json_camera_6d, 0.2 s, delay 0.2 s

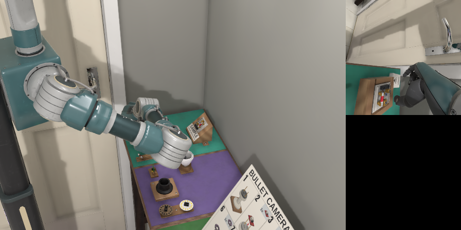R -147 34 1688, 23 36 90, -92 -23 32, 39, tips 15 11 125, 15 85 126, 6 44 73, -10 40 65, -21 39 58. Base. Camera 1115, 0 -80 -60
{"arm": {"position": [-0.147, 0.034, 1.688], "rotation": [-0.329, 0.902, -0.279, -0.917, -0.234, 0.324], "gripper": 0.039, "thumb": [0.015, 0.011, 0.125], "index": [0.015, 0.085, 0.126], "middle": [0.006, 0.044, 0.073], "ring": [-0.010, 0.040, 0.065], "little": [-0.021, 0.039, 0.058]}, "base": [0.000, 0.000, 0.000]}

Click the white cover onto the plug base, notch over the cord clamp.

{"arm": {"position": [-0.161, 0.030, 1.726], "rotation": [0.033, 0.921, -0.388, -0.999, 0.026, -0.024], "gripper": 0.045, "thumb": [0.015, 0.006, 0.125], "index": [0.015, 0.087, 0.126], "middle": [0.006, 0.044, 0.074], "ring": [-0.010, 0.040, 0.067], "little": [-0.021, 0.039, 0.059]}, "base": [0.000, 0.000, 0.000]}
